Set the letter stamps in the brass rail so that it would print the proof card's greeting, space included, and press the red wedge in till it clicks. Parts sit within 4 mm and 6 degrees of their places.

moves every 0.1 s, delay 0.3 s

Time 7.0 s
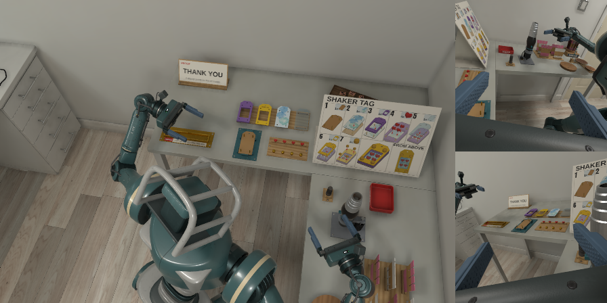C558 R569800371467508594594501533110e548815258 L458790461587516454453501412110e382834441

hold
R500497500 L500497500
R500490500e500491500 L500490500e500490501
R500482500e500482500 L500482500e500482500
R499478500e500478500 L500478500e500478500
R500480500e500479500 L500480500e500480500
R500485500e499482500 L500484500e500483498
R500492500e499490500
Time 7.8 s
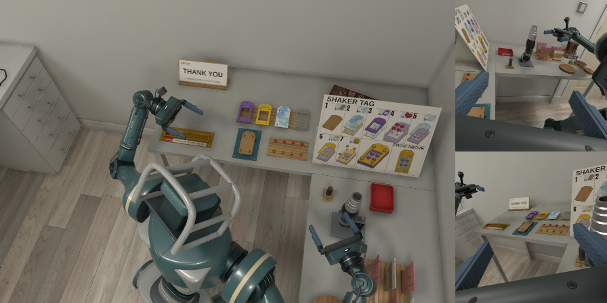C558 R569792371467508594594501533110e548809258 L458782461587516454453501412110e382828442

L500499500
hold
hold
R500500500
R500499500 L501501501500500500488
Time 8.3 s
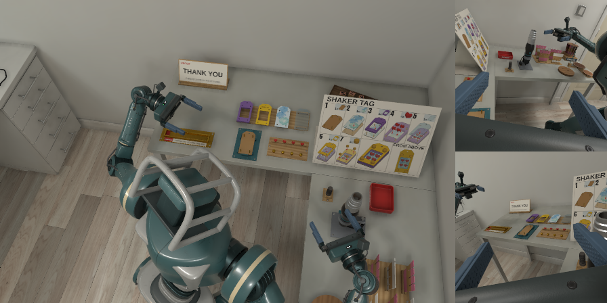C558 R569788371467508594594501533110e548804258 L458778461587516454453501412110e382823441

R501494500499501500500 L511508507502500503500
R501486500499503500500 L524518514504499506472
R502479501498505499500 L536527521505499509500
R503474501498506499500 L542534525506499512473
R503471501498506499500 L545537527506499513500
R503471501497506499500 L545537528507498512474e532493523
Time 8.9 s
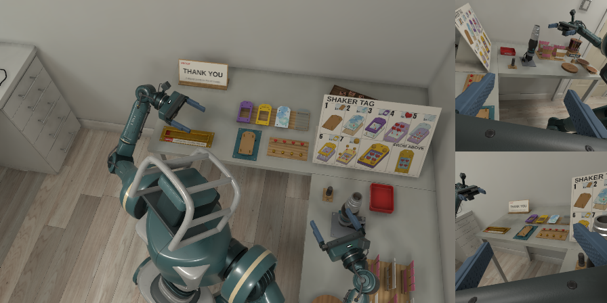C558 R569784371470509595595502530110e549802258 L465784465586524455453501412086e384820446

R503471501497506500500 L545538528507498512500
R503471501498506500500 L545538527506498512483
R503470500498507499500 L545539527506498512500
R503471500498507499500e509482503 L544540527506498512495
R503472501498506499500e511483505 L543540527506498513500
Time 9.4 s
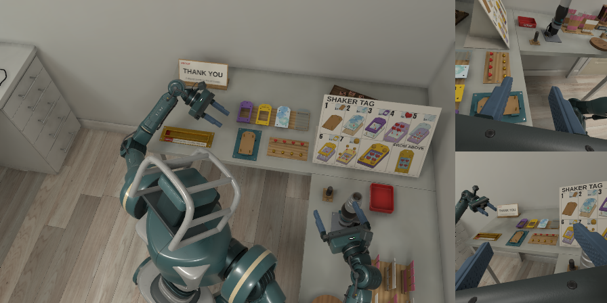C558 R571768371481515597598502519110e554796259 L490804480578548460455501411042e401815458

R503474501498505499500e512486507 L543541527506499513500
R503480500498504500500 L543541526506499512500
R501488500499503500500 L541539525506498511500
R500494500 L534533521505498510500
L526525516504499508500
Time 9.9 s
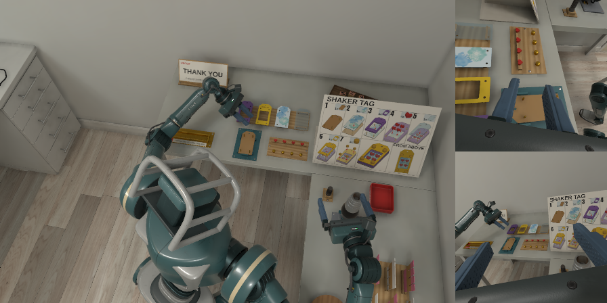C558 R572753371492520598600501508110e560788261 L514826494565569468456499410033e428810463

L515514509503499504500
L505505503
hold
hold
L501500500
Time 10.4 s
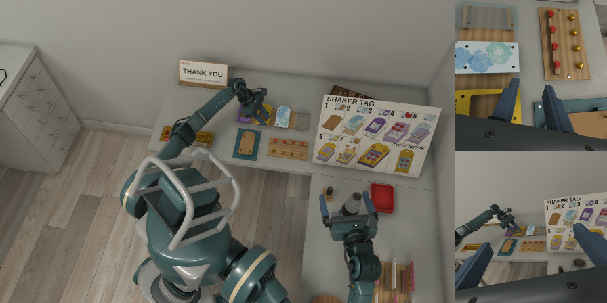C558 R573751371494520598600501506110e560787262 L527840503556579474458500409033e445803462

B506501497
B516501490
B529502483
R502501501 B540503477
B549504471
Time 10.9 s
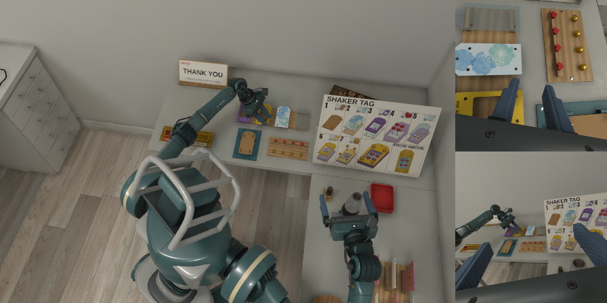C558 R574750372496520598600500504110e561787263 L531839504556579474457500410033e448803465

B556504467
B561504464
B563504463
B561504464
B558504466
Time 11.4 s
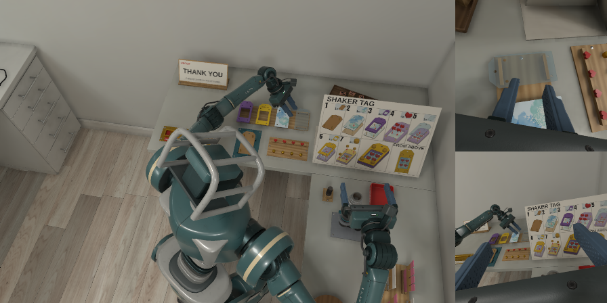C558 R594750381507520598600500493110e568787274 L566840517552579467447500415033e479803487

B552504469
B545503474
B534502480
B523502486
B511501493
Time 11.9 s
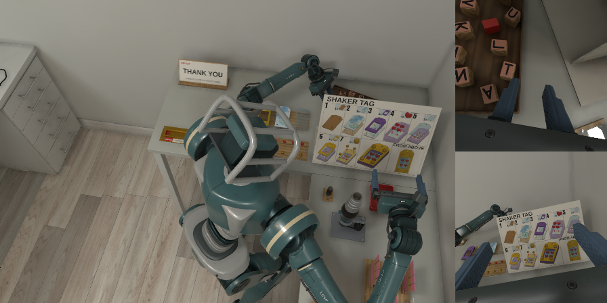C558 R616751388519520596598501481110e577787285 L605840526548579461437500422033e515803507

hold
hold
hold
hold
hold
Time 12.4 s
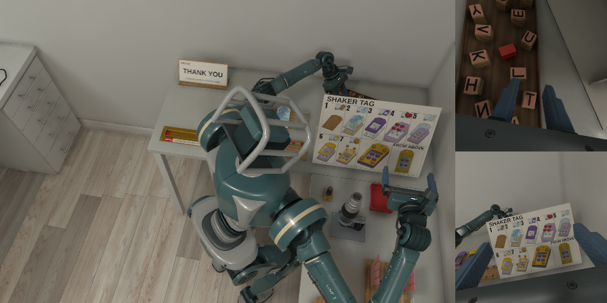C558 R621750388521520596598501478110e579787287 L613840527547579460435500424033e523803511

hold
L497505501500499500495
L494510503
L495512502500499500500
L498510500
L500510500
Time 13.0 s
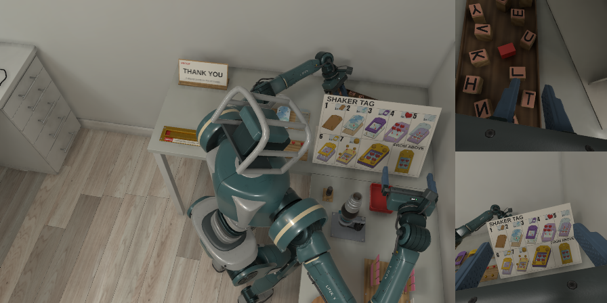C558 R621751388521520596598501478110e579787287 L612841528547579460436500424028e522805511

L500510500
L500508499
L500505500
hold
L500501500
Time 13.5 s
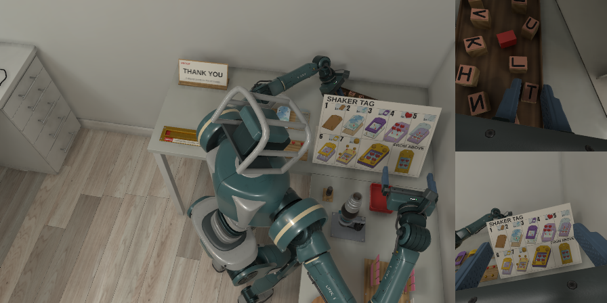C558 R621751388521520596598501478110e579787287 L611847528547579461436500423028e521807511

L500500500500500500472
hold
hold
hold
hold
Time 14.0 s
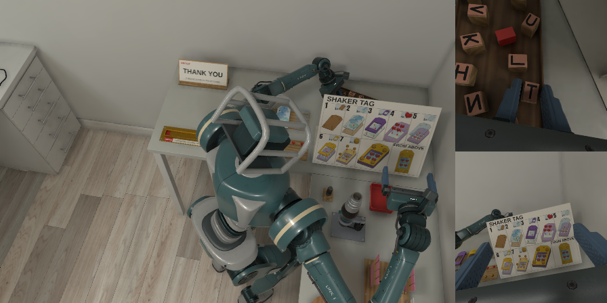C558 R621751388521520596598501478110e579787287 L611848528547579461436500423020e521807510

hold
L500485500
L498471500500498500500
L490469501500492500500
L480475501500485500500
L471483501499479500500
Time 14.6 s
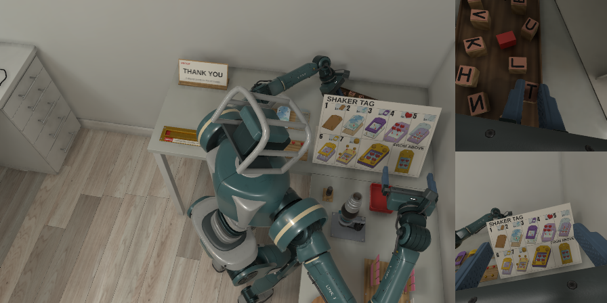C558 R621751388521520596598501478110e579787287 L611841528548579461437500422018e520806512

L465492501499474500500
L460497500499470500500e442517505
L456499500499468500500
L455501500499467500500
L454502500500467500500
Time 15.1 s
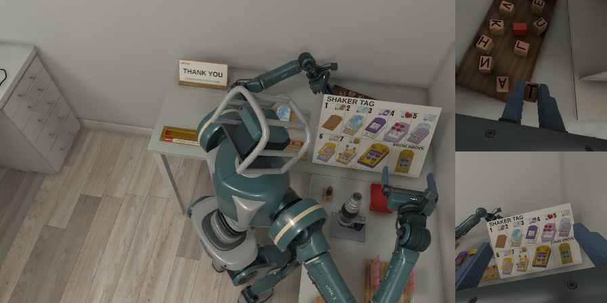C558 R621751389521520596598501478110e579787287 L595834529559579485475500403018e493814518

L453503500500466500500
L452504501499466500500
L452506501499467500500
L452507501499466500500
L453506501499467500500
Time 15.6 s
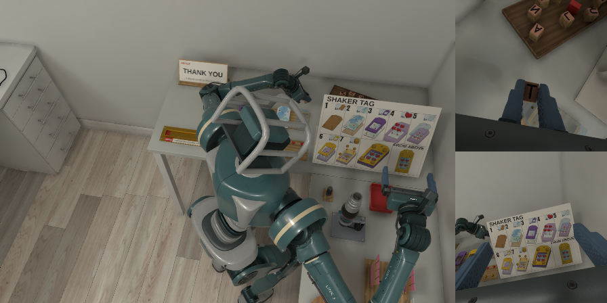C558 R621751388521520596598501478110e579787287 L568835530557579524538500408018e465813518

L459506501500472500500
L471505500500480501500
L485503500499490501500
hold
L500501500500499500500
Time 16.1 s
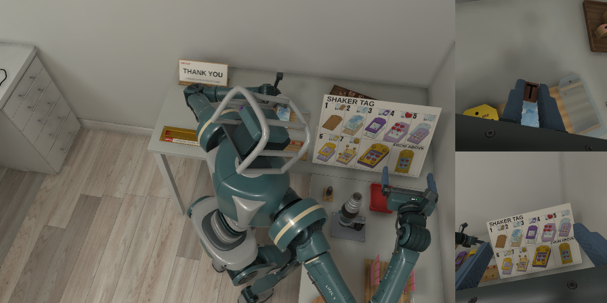C558 R621750388521520596598501478110e579787287 L546838530537578550580500440018e453810515

hold
hold
B497499503
B489498512
B477495527
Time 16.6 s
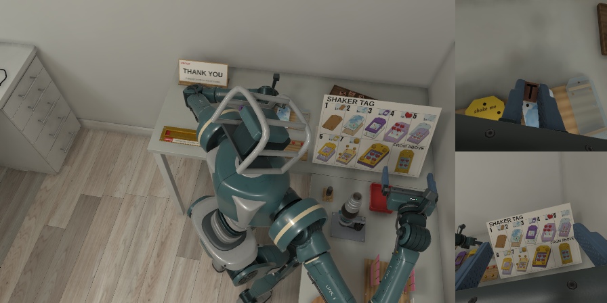C558 R621751388521520596598501478110e579787287 L545839530536579551582500442018e453810515

L499499500 B465491543
B455488556
B447486564
B444485567
B445485568
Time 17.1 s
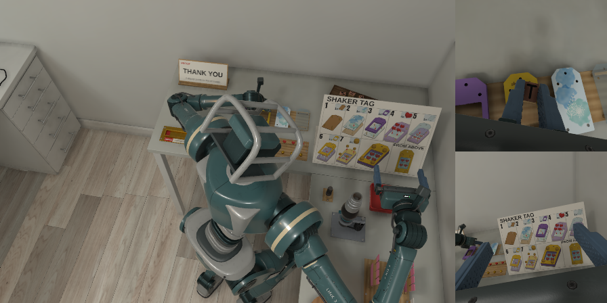C558 R611751392509520598600501491110e582787285 L518839523529579554588500453018e428810496

B448486564
B455488555
B465491543
B477494529
B490497514
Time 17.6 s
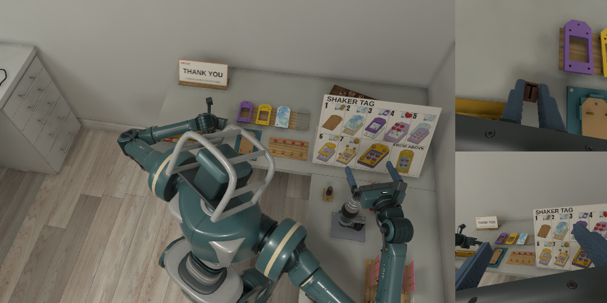C558 R590750394485520597599500515110e588787284 L468838499515578560597500476018e388810451

hold
hold
L500500500
hold
hold
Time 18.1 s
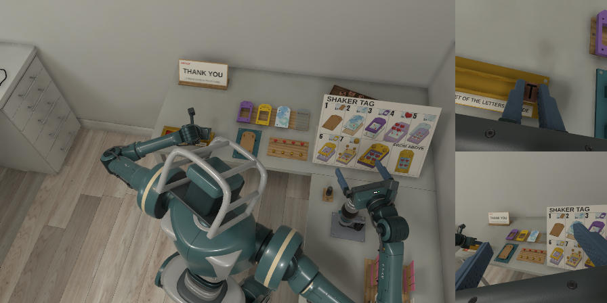C558 R586751395480520596598501520110e590787284 L459839492512579561598500481018e381810440

hold
L501508501
L502517502500501500500
L501520502
L501517500
L503511499
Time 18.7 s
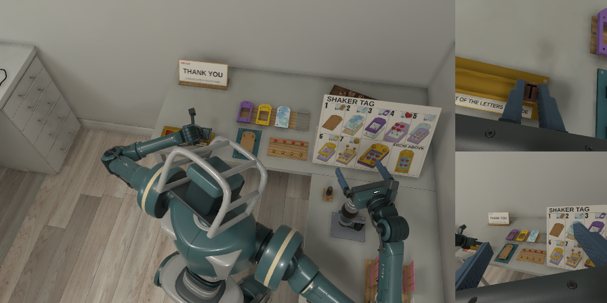C558 R586751395480520596598501520110e590787284 L459842493512579561598500481018e381811439

L504506500
L502504500
L500503500
hold
hold
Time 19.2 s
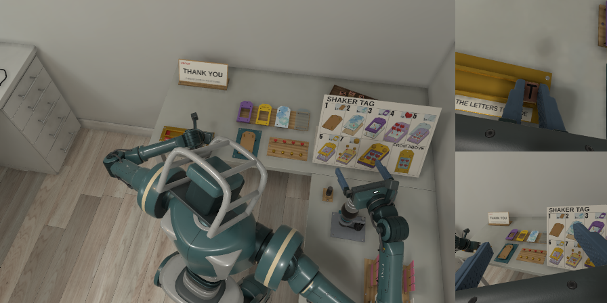C558 R586751395480520596598501520110e590787284 L460848493512579561598500481018e382814438

L500502500499500500510
L500502500500500500506
hold
L501499499500500500500
hold
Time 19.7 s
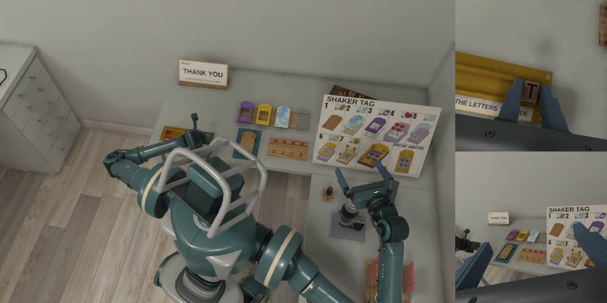C558 R586751395480520596598501520110e590787284 L460848493512579561598500481024e382814438

L500500500
hold
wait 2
L500486500
L501472503500500500503
L509470515498498500500
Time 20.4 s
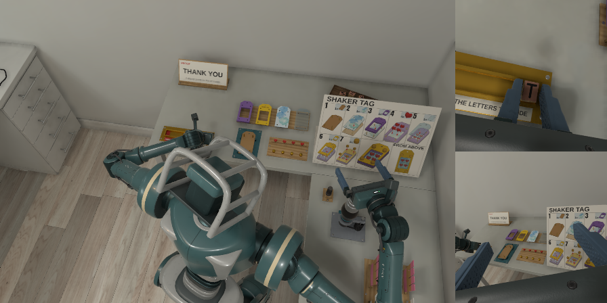C558 R586751395480520596598501520110e590787284 L460848493512579561598500481024e382814438

L517477529496497501504
L525487540495496501500
L529496546494495501503
L531501548494495501500e551497530
L531503549494495501500e549489528
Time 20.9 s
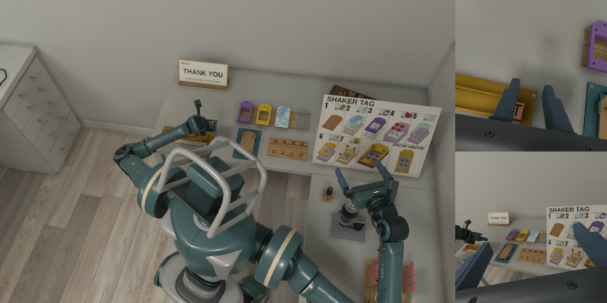C558 R586751395480520596598501520110e590787284 L467836504509582557599500485031e396817448

L530504549495495501500e551488524
L530506548495495500500e549481522
L528507544495495500500e547478517
L525507540496495500503e548477513
L522507535497496500500e544473510
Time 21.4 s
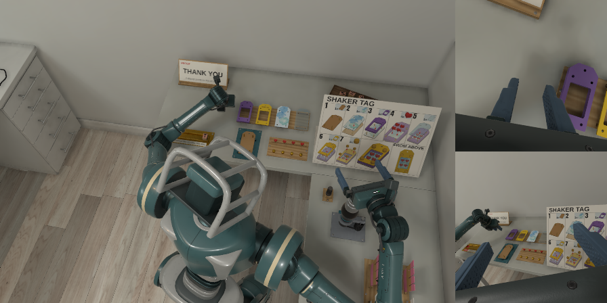C558 R586751395480520596598501520110e590787284 L484837530503588547600500494034e424811463

L517506530497497500500
L511504521
L505503509500499500500
hold
hold
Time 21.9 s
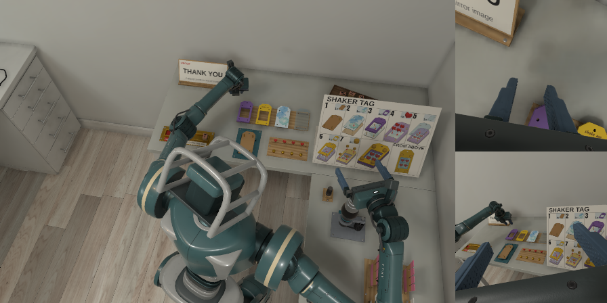C558 R586751395480520596598501520110e590787284 L495840547500592540600500501037e448798467

hold
hold
L500501500
hold
L500501501
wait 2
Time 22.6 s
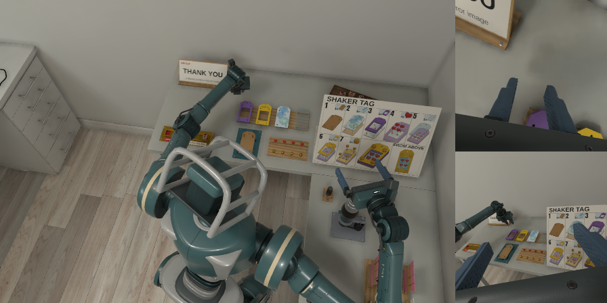C558 R586751395480520596598501520110e590787284 L495840548499591541600500501037e449797467

hold
B502501497
B508502487
B515504474
L501501500 B523506461
B529508450
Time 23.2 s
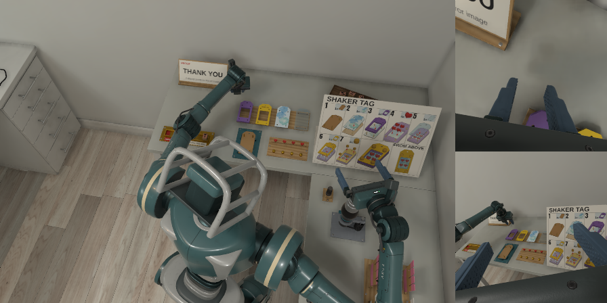C558 R587750394481520596598500520110e589787284 L497840549500591541600500501037e451797469

B535509441
B539510433
B542510428
B543510427
B543510427
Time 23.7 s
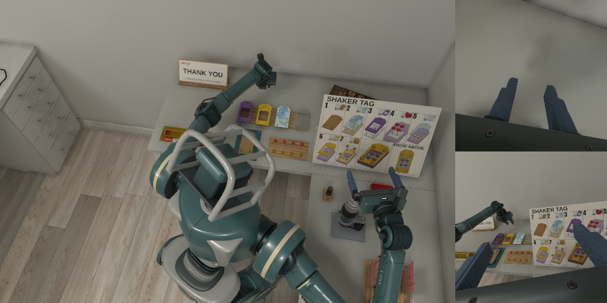C558 R597750388498520598600500502110e579787279 L537840556507591540598500482037e481797488

B541510430
B537510436
B532508444
B527507453
B520505465
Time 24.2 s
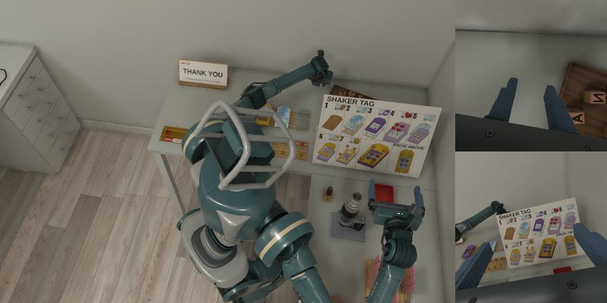C558 R612751376525520595597501474110e564787276 L600841554517591536590500456037e526797503

B512503479
B505501492
hold
hold
hold
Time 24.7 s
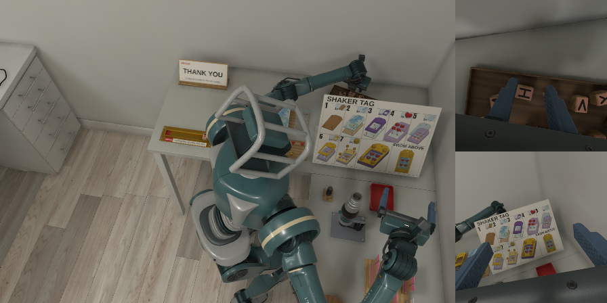C558 R617751368538520590592501461110e558787275 L630841546522591534583501444037e546797506

hold
L495505502500501500496
L491510504
L493511503
L499510501
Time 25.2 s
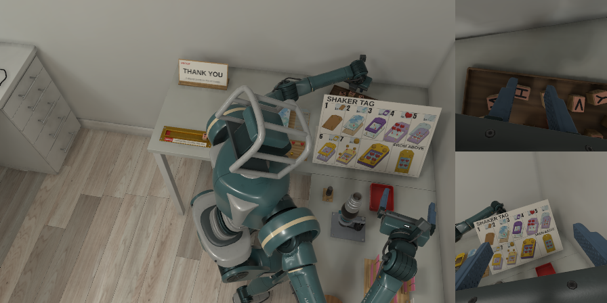C558 R617751368538520590592501461110e558787275 L629841546523591534583500444036e545798506

L500510500
L500510500
L500508500
L500505499
hold
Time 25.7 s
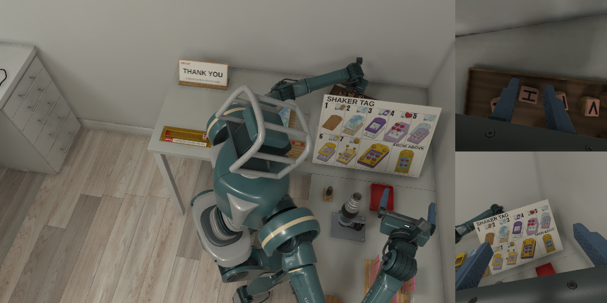C558 R617751368538520590592501461110e558787275 L627847547523591534583500444033e543801507

L500501500
L500500500500500500467
L500500500
hold
hold
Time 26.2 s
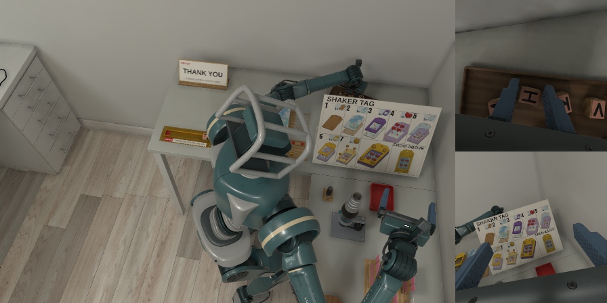C558 R617751368538520590592501461110e558787275 L627849547523591534583500444033e543802507

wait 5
L499500500
hold
hold
hold
L500485500
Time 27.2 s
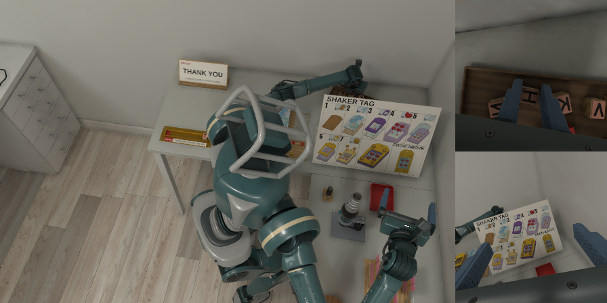C558 R617751368538520590592501461110e558787275 L627848547523591534583500444024e543802507

L498470499500502500500
L487466495500510500500
L474472492500519500500
L464484488499527500500
L457495485499532501500
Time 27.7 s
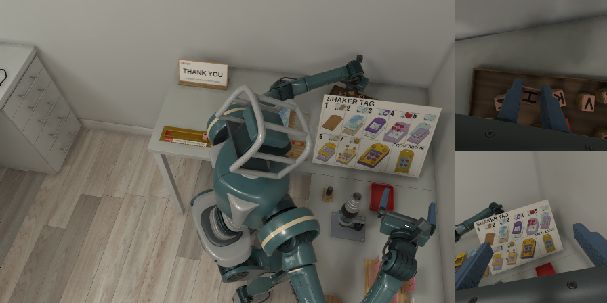C558 R617751368538520590592501461110e558787275 L625838546525591533579500438024e539800511

L454500484499534501500
L454502483499534500500
L454503483499534500500
L453504483500535500500
L453505483500535500500e449491506
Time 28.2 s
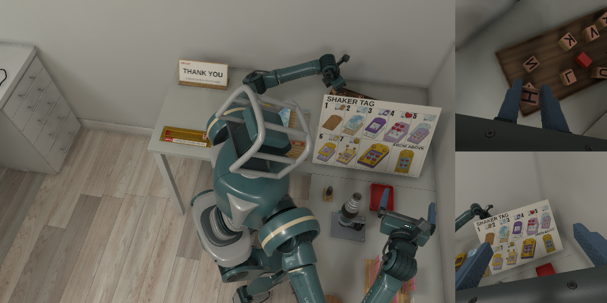C558 R617751368538520590592501461110e558787275 L602834539539591513532500405024e509804525

L452507483499534501500
L452508483499534501500
L453507483499534500500
L458506486499529500500
L467505489500523500500
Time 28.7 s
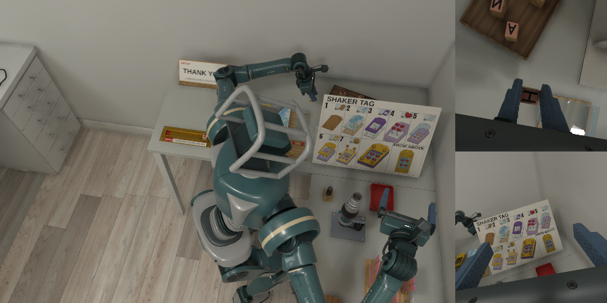C558 R617751368538520590592501461110e558787275 L576837530538591487468500405024e481797529

L482503494500513500500
L494501498
hold
hold
B499500501
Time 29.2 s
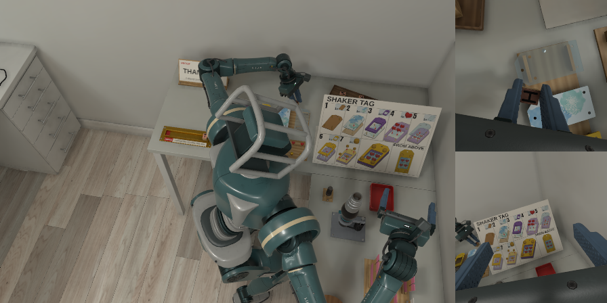C558 R617751368538520590592501461110e558787275 L562839525532591475438500421024e470787528

B493499508
B482496520
B469494534
B458491546
B449489556
B444487563
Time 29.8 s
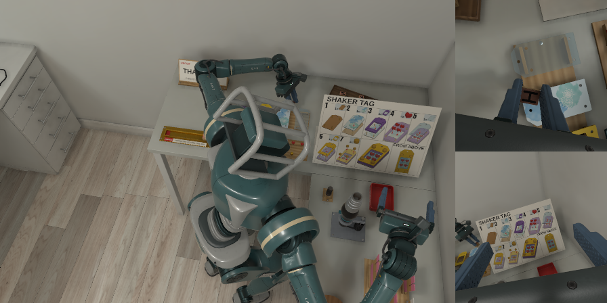C558 R614751370534520592594501465110e559787274 L552839524533591476442500419024e456787522

B440486567
B440486568
B442486565
B447488559
B455490551
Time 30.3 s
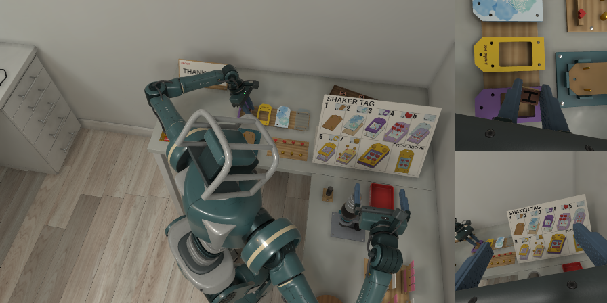C558 R594751377512520597599501488110e562787271 L498839513538591485462500408024e403787487

B465492540
B476495527
B489498513
hold
hold
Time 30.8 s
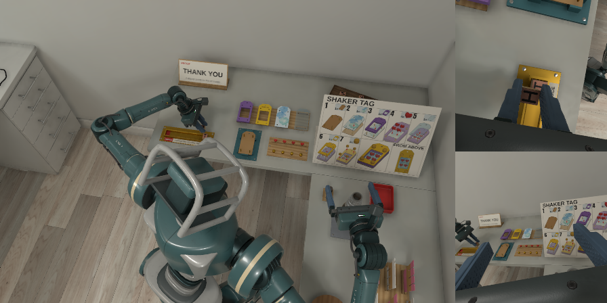C558 R576750378493520598600500507110e565787269 L456839493540591493481500402024e371787453

hold
hold
hold
L502508502
L503515503500501500500
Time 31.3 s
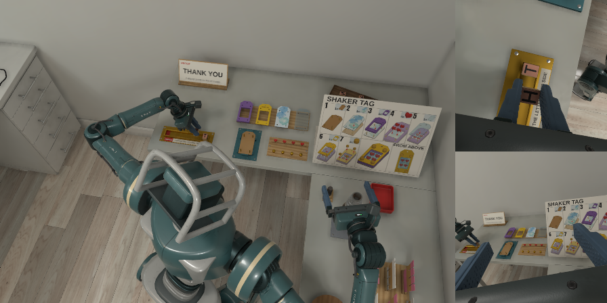C558 R575750379492520598600501508110e565787269 L453839492540591493482500402024e370787452

L503518502
L502516500
L501512499
L501508500
L501505500
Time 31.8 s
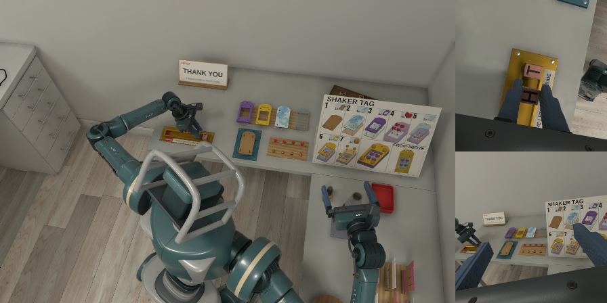C558 R575751379492520598600501508110e565787269 L455845493540591492481500402024e372791453

hold
hold
L500501500500500500510
L500501500500500500508
hold
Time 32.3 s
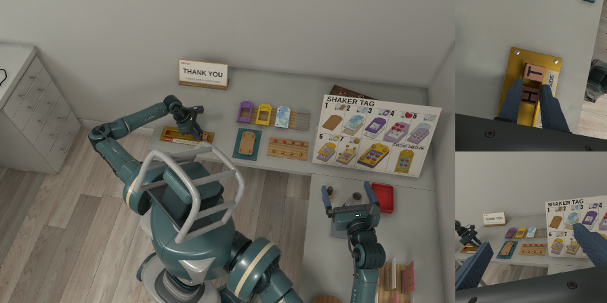C558 R575750379492520598600501508110e565787269 L455848493540591493481500402024e372792453

hold
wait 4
L501500500
hold
hold
hold
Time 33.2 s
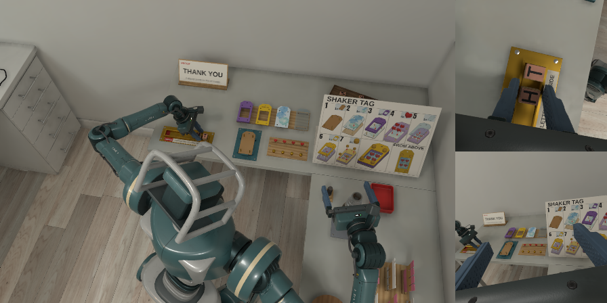C558 R575751379492520598600501508110e565787269 L455848493540591493481500402032e372792453

L501485501
L503471502500498500500
L514470507500487501500
L527477512500477502503
L535488515500471502500
L537496517500468502500
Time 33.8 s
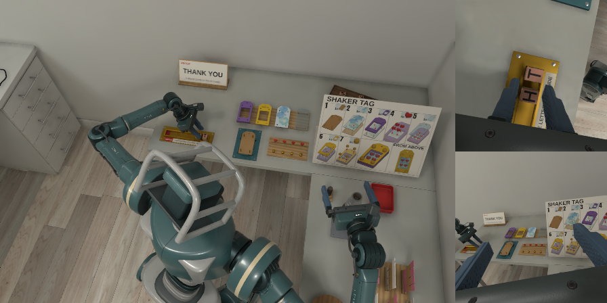C558 R575750379492520598600501508110e565787269 L456840493540591494485500401032e374792454

L538500517499466502500
L538501516499466502503
L537502516499467502500
L536502516499467502500
L536503516499466501500
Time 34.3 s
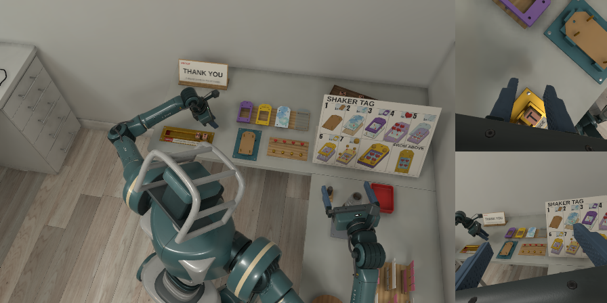C558 R575750379492520598600501508110e565787269 L476836502533593515542500409038e394804463

L536504515498466501500
L536506514498467501500
L536506514498467501500
L536507514498467501500
L535507513498468500500e556483496
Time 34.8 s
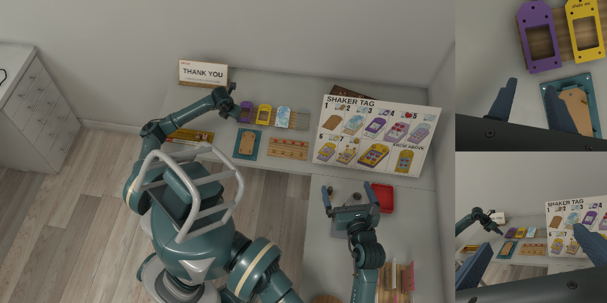C558 R575751379492520598600501508110e565787269 L496838510515595528588500452038e425808468

L530506511498472500500e548480493
L523504510499478499500
L513503505500488499500
L503502502
hold
